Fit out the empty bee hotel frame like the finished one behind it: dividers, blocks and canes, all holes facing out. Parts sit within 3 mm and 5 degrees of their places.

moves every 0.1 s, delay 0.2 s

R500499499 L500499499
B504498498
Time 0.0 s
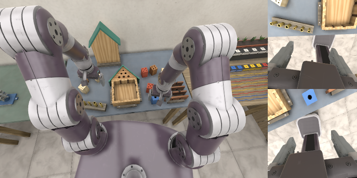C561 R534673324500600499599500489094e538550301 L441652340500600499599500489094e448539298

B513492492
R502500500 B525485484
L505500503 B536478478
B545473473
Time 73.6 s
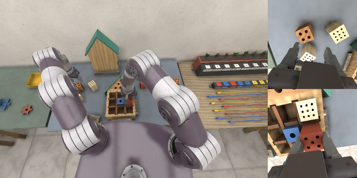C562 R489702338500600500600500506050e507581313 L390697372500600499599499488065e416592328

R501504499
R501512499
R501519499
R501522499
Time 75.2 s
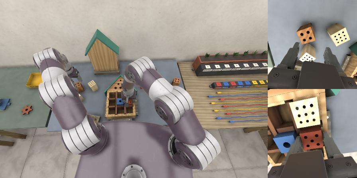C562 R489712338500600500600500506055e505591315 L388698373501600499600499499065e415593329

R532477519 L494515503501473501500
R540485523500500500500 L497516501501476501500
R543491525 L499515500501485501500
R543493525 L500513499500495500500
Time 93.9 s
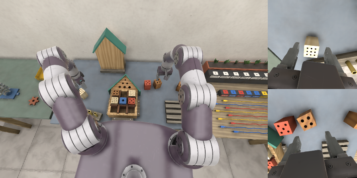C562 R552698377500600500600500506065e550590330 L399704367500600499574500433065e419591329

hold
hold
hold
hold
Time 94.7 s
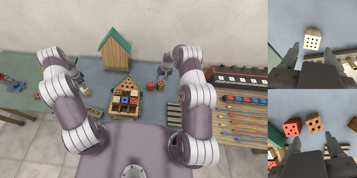C562 R551698377500600500600500506065e549590329 L399704367500600499574500433065e419591329

L500515498
L500513499
L501514498
L501512499
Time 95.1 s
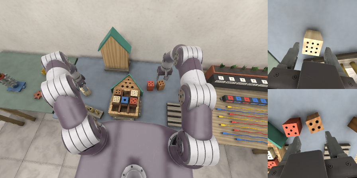C562 R551698377500600500600500506065e550590329 L398713366500600499574500433065e418599330

L501508499
hold
hold
L501499498500500500472
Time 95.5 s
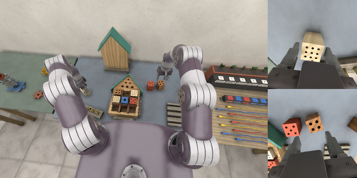C562 R551698377500600500600500506065e550590329 L398718366500600499574500433065e418604330

hold
hold
hold
L501497499
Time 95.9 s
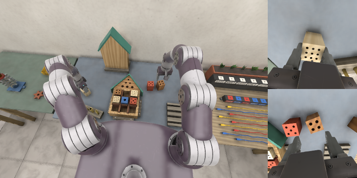C562 R551698377500600500600500506065e550590329 L398718366500600499574500433049e417604330

L501488499
L501477499
L501463499
L502452498
L508450496500498500500
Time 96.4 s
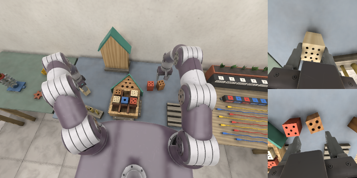C562 R551698377500600499600500506065e550590329 L398712366500600499574500433049e418600330

L516454492500496499500
L529466484499493499500
L541479478499491500500
L548487475500490500500
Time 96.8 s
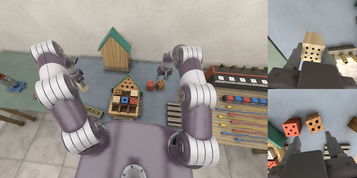C562 R551698377500600499600500506065e550590329 L403692364500600500577500436049e421582326

L549491474500490499500
L549494474499489499500
L549495474499489499500
L549497474500490499500
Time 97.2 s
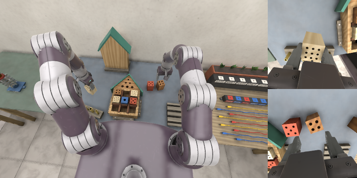C562 R551698377500600499600500506065e549590330 L422688354499600500586501448049e432570322

L550498474500490499500
L549498474500489499500
L549499473500489499500
L549501473499490499500
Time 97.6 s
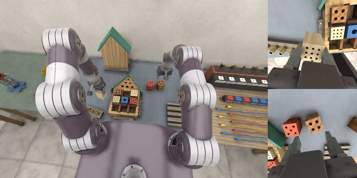C562 R551698377500600499600500506065e549590330 L443687343499600500593501462049e445564319

L549503474499490499500
L549504474500490499500
L548507475500490499500
L539515479500492499500
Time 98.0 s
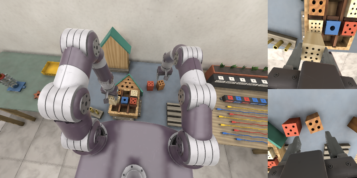C562 R551698378500600499600500506065e549590330 L464688332499600499597501477049e459562316

L528523484500493499500
Re500501501 L515524491e516523504
Re500501502 L505518497e506519502
L500509499e502510501
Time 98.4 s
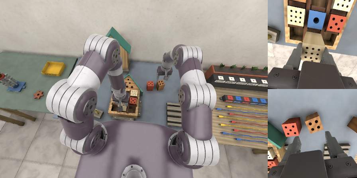C561 R551698378500600500600500506065e549590330 L478695324500600499599500488049e473567315

Le501503501
L500499499
hold
hold
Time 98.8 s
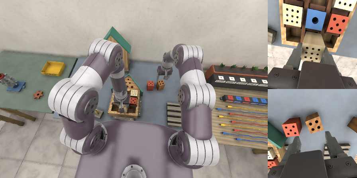C562 R551698377500600499600500506065e549589330 L479699324500600500599500489049e475572316

hold
L499499500
hold
hold
L499500499
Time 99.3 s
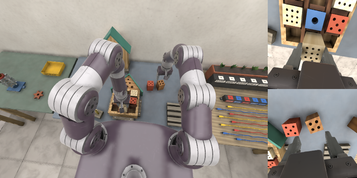C562 R551698378500600499600500506065e549589330 L479698324500600500599500489049e475572316

hold
L500499499
L499499499
L498500499
L498501500499500501500
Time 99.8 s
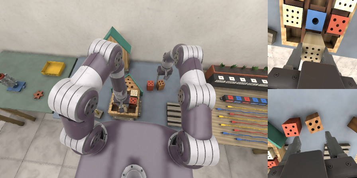C562 R551698378500600500600500506065e549589330 L478699324500600500599500489049e475572316

L498502500
L499504499
L500507499501500500500
L500506499
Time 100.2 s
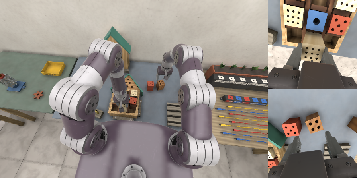C562 R551698378500600500600500506065e549589330 L478700325499600498599500489049e475573317

hold
hold
hold
Re500501499 L500505499e506506512
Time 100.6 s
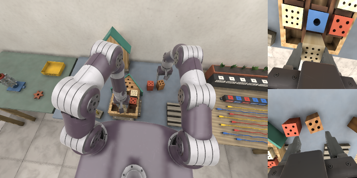C562 R551698378500600500600500506065e549589330 L478702325500600499599500489049e475575318

L500512499e507513513
L500520499e506521512
Re500502501 L500523499e503524508
L500520499
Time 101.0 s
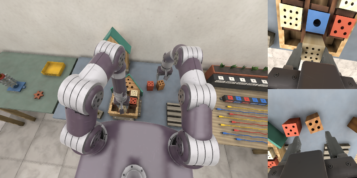C562 R551698378500600500600500506065e549589330 L478706325499600499599501489049e477578322

L499514498
L499507499
L500504500500500500510
L500501499500500500506
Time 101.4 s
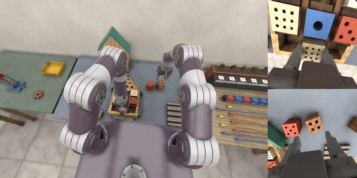C562 R551697377500600500600500506065e549589330 L478714324499600499599501489049e478586324

R500500500500499500500 L500498499
R503506503500495500500 L500488499
R506512505500491500500 L497478499
R506518504500488500500 L486471500
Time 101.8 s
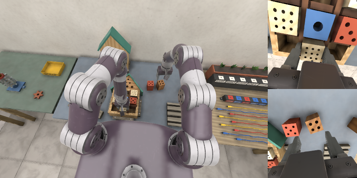C562 R551698378500600500600500507065e549589330 L478714324499600499599501489055e478587325

R503522502500488500500 L472471501500500500475
R501519500501492500500 L459478501
R499513499 L450486502
R499506499 L446492502
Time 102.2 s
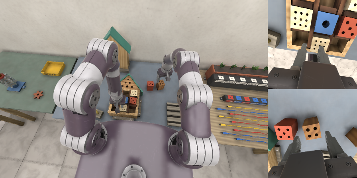C562 R553707380500600499597500523065e550598332 L469702325500600499599500488030e471576323

L446494502
L446495502
R500499499e500501499 L447496501e453497501
L447497501
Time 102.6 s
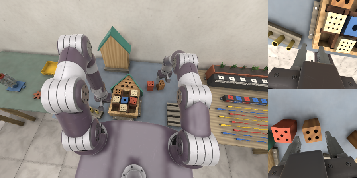C562 R554709380500600500597500525065e551601332 L447699327500600499599499488030e450572323

L448498502
L447498502
L449497502
L457498501
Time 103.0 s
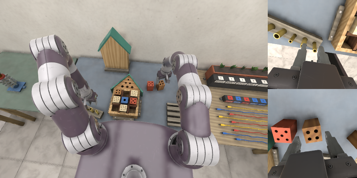C562 R553711380500600500597500524065e551602332 L424699328500600499599499488030e430572321

L467498501501500501500
L472498500
L474498500
L477499500
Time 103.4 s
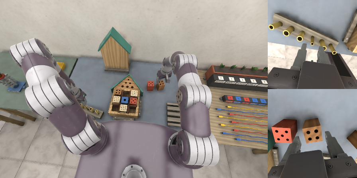C562 R554710380500600500597500524065e551602332 L408698329501600500599499488030e418573317

L482499500
L491499499
L498499499
hold
